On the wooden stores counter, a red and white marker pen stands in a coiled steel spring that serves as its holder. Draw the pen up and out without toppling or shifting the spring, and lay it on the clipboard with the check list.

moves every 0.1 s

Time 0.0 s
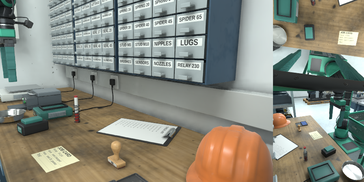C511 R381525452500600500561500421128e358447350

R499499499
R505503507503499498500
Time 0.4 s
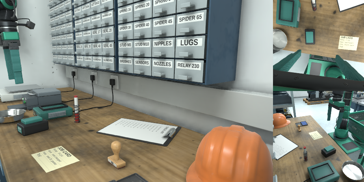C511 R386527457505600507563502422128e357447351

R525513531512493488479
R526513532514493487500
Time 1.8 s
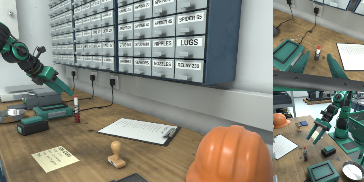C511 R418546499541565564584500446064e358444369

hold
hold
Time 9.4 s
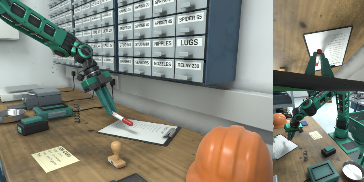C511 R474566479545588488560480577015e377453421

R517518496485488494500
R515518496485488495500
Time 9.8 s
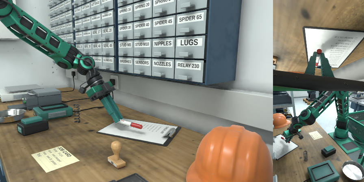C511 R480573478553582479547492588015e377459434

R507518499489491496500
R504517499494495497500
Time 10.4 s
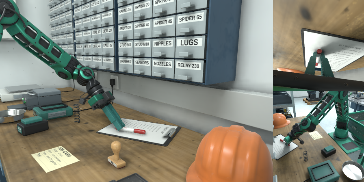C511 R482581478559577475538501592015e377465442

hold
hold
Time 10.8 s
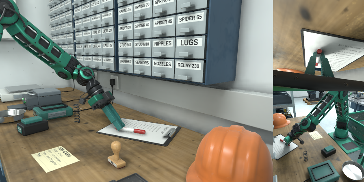C511 R482581478559577476538500592015e377465442

hold
hold
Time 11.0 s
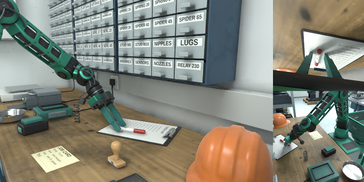C511 R482582478559577476538500592049e377465442

hold
hold
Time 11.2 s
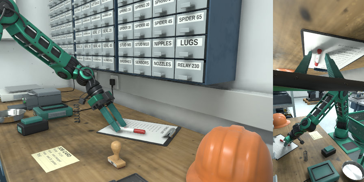C511 R482582478559577476538500592048e377465442

R497492500500500500511
R493482500
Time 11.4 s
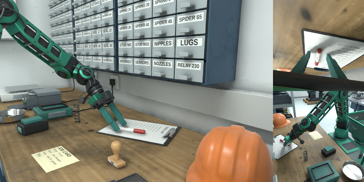C511 R482580478559577476538500592059e377464442

R484473501500500500540
R474469502500500500540
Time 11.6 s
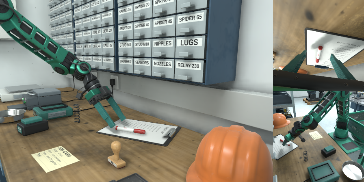C511 R478574479559577476538500592100e375462439

R468469504500500500539
R465471504
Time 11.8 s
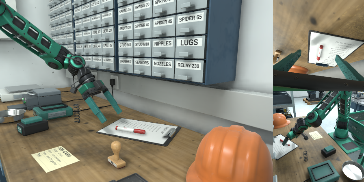C511 R471568480559577476538500592128e371459434

R470478503499500500500
R477484502
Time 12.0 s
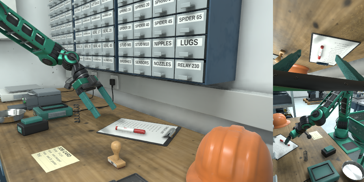C511 R465564481559577476538500593128e367457431

R485491501
R493495500
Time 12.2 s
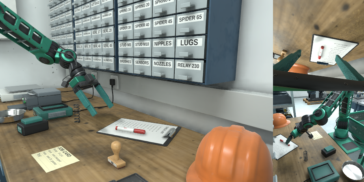C511 R463562481559577476538500593128e366456430

hold
hold
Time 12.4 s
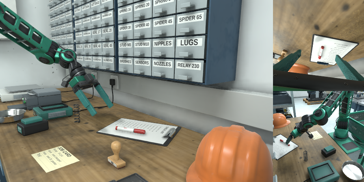C511 R463562481559577476538500593128e366456430

hold
R499499499
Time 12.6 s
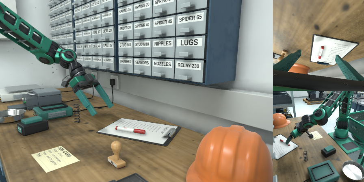C511 R463562481559577476538500593128e366456430

hold
hold
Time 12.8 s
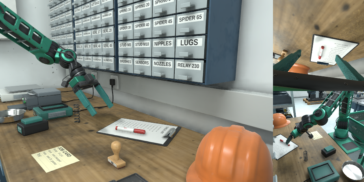C511 R463562481559577476538501593128e366456430

hold
hold
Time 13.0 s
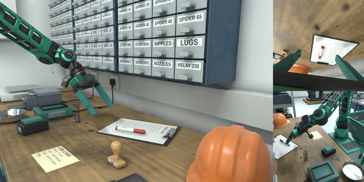C511 R463562481559577476538501593128e366456430

hold
hold
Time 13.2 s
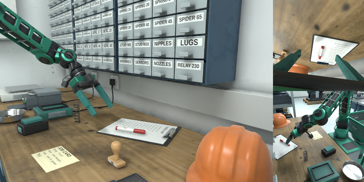C511 R463562481559577476538501593128e366456430

hold
hold
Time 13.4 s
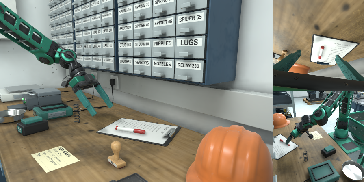C511 R463562481559577476538501593128e366456430

hold
hold
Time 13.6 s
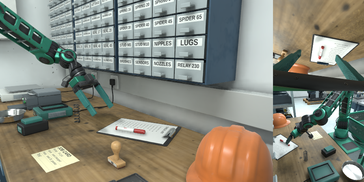C511 R463562481559577476538501593128e366456430

done
